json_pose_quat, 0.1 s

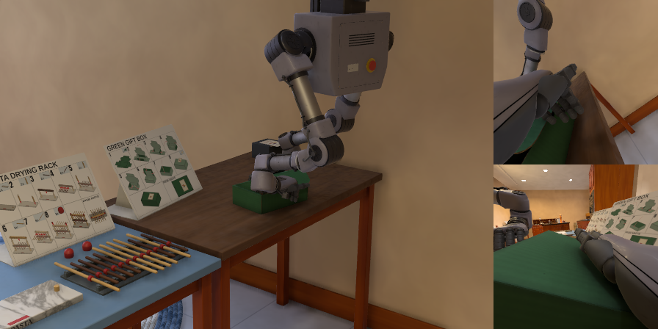R 346 -21 862, -59 48 -65, 31 88 37, 29, tips 55 104 74, 30 143 97, 5 153 102, -20 143 99, -44 123 85. L 178 43 861, 19 -47 -86, -15 86 -49, 0, tips 55 -104 74, 21 -55 125, 5 -55 126, -11 -55 122, -30 -58 109. Base. Camera -1565 1703 1707, 74 -61 -28, -64 -77 0
{"right": {"position": [0.346, -0.021, 0.862], "rotation": [0.347, -0.082, -0.904, -0.236], "gripper": 0.029, "thumb": [0.055, 0.104, 0.074], "index": [0.030, 0.143, 0.097], "middle": [0.005, 0.153, 0.102], "ring": [-0.020, 0.143, 0.099], "little": [-0.044, 0.123, 0.085]}, "left": {"position": [0.178, 0.043, 0.861], "rotation": [0.073, -0.097, 0.961, -0.250], "gripper": 0.000, "thumb": [0.055, -0.104, 0.074], "index": [0.021, -0.055, 0.125], "middle": [0.005, -0.055, 0.126], "ring": [-0.011, -0.055, 0.122], "little": [-0.030, -0.058, 0.109]}, "base": [0.000, 0.000, 0.000]}

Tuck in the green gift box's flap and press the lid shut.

{"right": {"position": [0.339, -0.024, 0.859], "rotation": [0.381, -0.094, -0.895, -0.213], "index": [0.030, 0.142, 0.097], "ring": [-0.017, 0.120, 0.117], "little": [-0.044, 0.123, 0.084]}, "left": {"position": [0.192, 0.042, 0.867], "rotation": [0.072, -0.097, 0.960, -0.251], "thumb": [0.055, -0.104, 0.075], "index": [0.021, -0.056, 0.125], "middle": [0.005, -0.054, 0.126], "ring": [-0.012, -0.055, 0.122], "little": [-0.030, -0.056, 0.110]}}
